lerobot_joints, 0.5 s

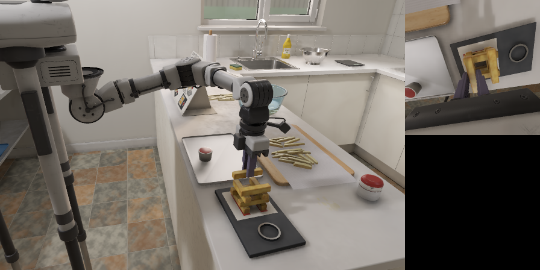R joints 2 104 87 89 77 93 -83, 617 -405 105, 1 0 -100, -14 -99 0, 17. Torso joints 630. Base. Camera 218 -951 542, 38 81 -45, 91 -41 3
{"j1.pos": 1.6, "j2.pos": 104.0, "j3.pos": 87.1, "j4.pos": 88.7, "j5.pos": 76.5, "j6.pos": 93.1, "j7.pos": -83.0, "grip.pos": 15, "t1.pos": 630.0, "forward.pos": 0.0, "left.pos": 0.0, "turn_left.pos": 0.0}

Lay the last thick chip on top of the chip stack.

{"j1.pos": 1.5, "j2.pos": 102.8, "j3.pos": 88.5, "j4.pos": 89.5, "j5.pos": 77.7, "j6.pos": 91.6, "j7.pos": -83.9, "grip.pos": 29, "t1.pos": 630.0, "forward.pos": 0.0, "left.pos": 0.1, "turn_left.pos": 0.0}
